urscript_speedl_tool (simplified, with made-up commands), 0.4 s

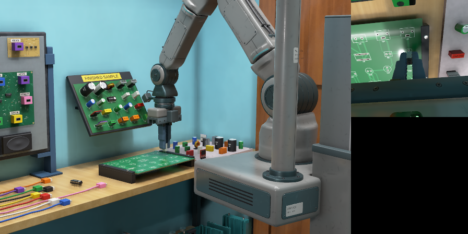R -33 356 1725, 1 100 0, 67 0 74, 9. Base. Camera 407, 0 15 99, 100 0 0

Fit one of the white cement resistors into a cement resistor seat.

speedl(in_tool([-0.001, -0.003, 0.013, 0.00, 0.00, 0.00]), a=5)
rq_move(254)
set_base([0.000, 0.000, 0.000])
